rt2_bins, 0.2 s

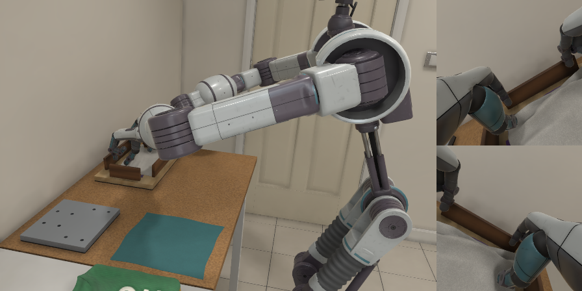R 823 -253 61, 29 5 -96, 96 -1 29, 44, tips 21 13 153, 22 99 154, 8 54 92. L 824 -60 71, 28 -5 -96, -96 1 -29, 12, tips 22 -35 153, 23 -81 155, 9 -54 93. Base. Camera 209 1259 697, 17 -92 -36, -98 -20 6

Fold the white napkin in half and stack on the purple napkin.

0 126 128 143 128 128 128 153 128 129 128 128 129 128 128 128 128 119 128 141 128 137 114 228 128 128 128 128 128 128 128 128 128 128 128 128
